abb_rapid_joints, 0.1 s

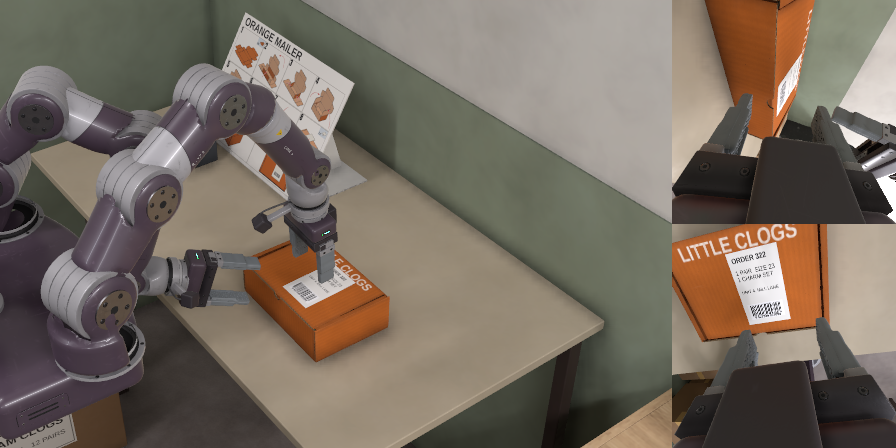R joints -12 41 7 96 6 30 7, 504 -79 176, 9 8 -99, 1 -100 -8, 70. L joints -35 40 65 94 18 -90 96, 421 16 106, 91 -27 -31, 30 -9 95, 70. Torso joints 793. Base. Camera -299 -1301 1349, 46 66 -60, 82 -57 0
T_ROB_R: MoveAbsJ [-12.4,41.1,6.7,96.3,6.4,29.7,6.6], vmax, fine, tool0;
T_ROB_R: g_MoveTo 70.1;
T_ROB_L: MoveAbsJ [-35.3,40.1,64.8,93.7,17.6,-89.6,95.7], vmax, fine, tool0;
T_ROB_L: g_MoveTo 69.9;
Set_torso [793.3];
Set_base [0.0,0.0,0.0];

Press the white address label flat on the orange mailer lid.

T_ROB_R: MoveAbsJ [-8.3,36.9,6.2,99.0,2.0,32.6,6.2], vmax, fine, tool0;
T_ROB_L: MoveAbsJ [-28.2,31.1,64.6,103.5,12.1,-87.0,93.9], vmax, fine, tool0;
Set_base [-0.1,-0.1,0.0];
